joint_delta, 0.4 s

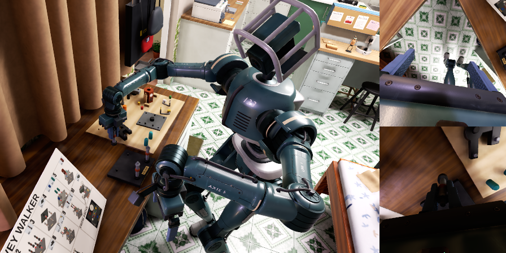R joints 73 41 -78 80 77 -88 101, 535 -249 107, 0 -1 -100, -89 -47 0, 18. L joints 106 53 -95 89 99 -98 36, 496 310 292, 0 0 -100, 0 -100 0, 110. Torso joints 374. Base. Camera 672 685 930, -37 -69 -62, -92 37 15

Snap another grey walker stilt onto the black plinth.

R509370492448483489624482 L501500501499501499500500 T499 B500500500
